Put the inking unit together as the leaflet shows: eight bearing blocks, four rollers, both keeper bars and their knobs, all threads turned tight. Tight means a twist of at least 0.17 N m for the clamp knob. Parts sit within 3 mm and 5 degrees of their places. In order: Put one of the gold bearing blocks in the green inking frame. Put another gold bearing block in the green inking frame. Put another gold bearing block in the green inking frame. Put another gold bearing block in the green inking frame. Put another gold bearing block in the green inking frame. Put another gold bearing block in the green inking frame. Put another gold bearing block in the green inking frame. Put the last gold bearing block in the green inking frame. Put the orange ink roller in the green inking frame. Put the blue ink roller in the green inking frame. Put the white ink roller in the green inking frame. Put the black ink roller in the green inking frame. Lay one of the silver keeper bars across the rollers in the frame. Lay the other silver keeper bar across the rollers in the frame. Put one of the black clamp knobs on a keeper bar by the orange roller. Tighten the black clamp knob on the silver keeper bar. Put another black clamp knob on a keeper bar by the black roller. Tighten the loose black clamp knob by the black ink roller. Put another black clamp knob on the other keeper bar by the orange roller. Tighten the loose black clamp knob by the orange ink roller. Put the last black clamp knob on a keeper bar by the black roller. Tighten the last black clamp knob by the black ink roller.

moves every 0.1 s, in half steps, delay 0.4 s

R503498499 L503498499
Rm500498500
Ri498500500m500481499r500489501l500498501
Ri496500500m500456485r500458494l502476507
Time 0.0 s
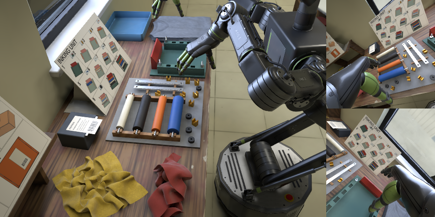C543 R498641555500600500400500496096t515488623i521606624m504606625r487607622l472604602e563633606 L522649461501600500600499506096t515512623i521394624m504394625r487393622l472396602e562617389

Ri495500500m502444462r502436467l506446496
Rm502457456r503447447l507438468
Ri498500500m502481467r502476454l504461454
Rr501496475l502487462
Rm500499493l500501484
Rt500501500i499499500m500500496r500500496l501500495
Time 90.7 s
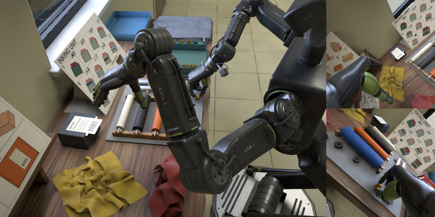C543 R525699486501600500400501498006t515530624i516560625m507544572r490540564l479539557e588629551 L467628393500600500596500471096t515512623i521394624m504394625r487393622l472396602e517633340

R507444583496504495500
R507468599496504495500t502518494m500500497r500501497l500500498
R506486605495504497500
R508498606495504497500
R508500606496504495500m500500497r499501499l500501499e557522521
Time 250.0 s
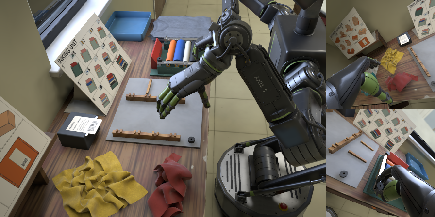C543 R535686531499600499408499539016t515531624i524562625m506563626r490541557l479541552e572626596 L508628386500600500599500511096t515512623i521394624m504394625r487393622l472396602e575633358

R502498504498598499500e486436416
R502498504498566499500e494460446
R502496504500528500500
hold
hold
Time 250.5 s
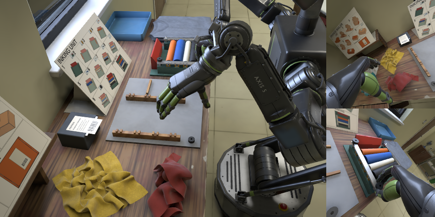C543 R535686531499600500467500594016t516531624i524562625m506563625r490543556l478542551e562611576 L507628386500600500599500511096t515512623i521394624m504394625r487393622l472396602e575633358

R503498502500494500500t500515495i499494498m500492497
R502496501500484500500t500506498i499498499m500497499
R501496503500454500500t500499500i500501500m500501500
R502498501500422500500t500497500i500503500m500503500
R503498502500402500500t500496500i500505500m500505500e539502560
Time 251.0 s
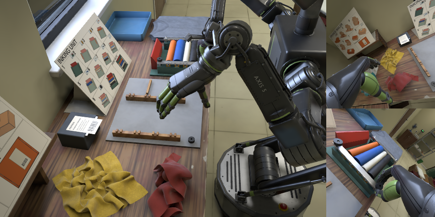C543 R535686531499600500487500599016t516531625i524562625m507563625r490543556l478542551e562606570 L507628386500600500599500511096t515512623i521394624m504394625r487393622l472396602e575633358

R503498502500392500500t499494500i500507501m500507500r500498504l500499503
R503498502501390503500i500505501r500499503e565522591
R504498500501390503500t499497500m500503500r500498507l501498506
R503498499500394500500t499500500
R502500501500398500500m500499500r500500504l500500503e584552583
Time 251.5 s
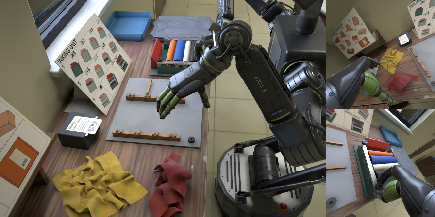C543 R535686531500600500426500567026t516526625i524567625m507568626r490543556l478541551e570607583 L508628386500600500599500511096t515512623i521394624m504394625r487393622l472396602e575633358

R501500503499408502500r500500502l500500502
R502498501499418502500r500500502l500500502
R502498501500422500500l501499502
R499498502500426500500r500500502
R498498503497428501500r500499501
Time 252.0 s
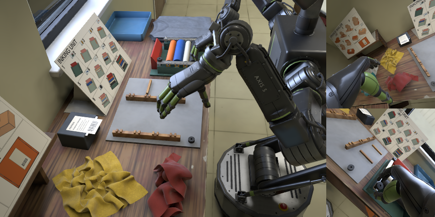C543 R535686531500600501401500486031t515523625i524570626m507570626r490541563l478540557e586616602 L508628386500600500599500511096t515512623i521394624m504394625r487393622l472396602e575633358

R499498502499428502500e496548514
R499498502500424500500e480564511
R500500504500418500500e465566501
R500500504500412500500e456558493
R501500503502402501500
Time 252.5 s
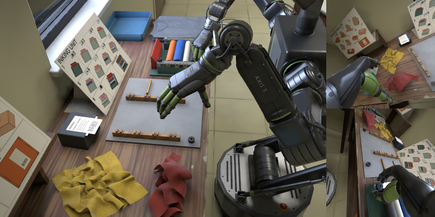C543 R535686531498600500438499421031t515524625i524570626m506570626r490540566l479539559e595628610 L508628386500600500599500511096t515512623i521394624m504394625r487393622l472396602e575633358

R502500501502392501500
R500498500500388500500
R500498500500402500500e427502451
R500498500502444501500
R502498501502482501500
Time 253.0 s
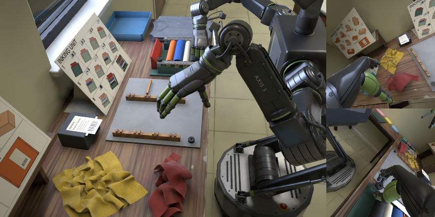C543 R535686532498600500519500402031t515524625i524570626m506570626r490540566l479539559e581640606 L508628386500600500599500511096t515512623i521394624m504394625r487393622l472396602e575633358

hold
hold
hold
R502500501500502500500t500504500i500496500m500497500
R502500501500504500500t500506500i500494500m500494500
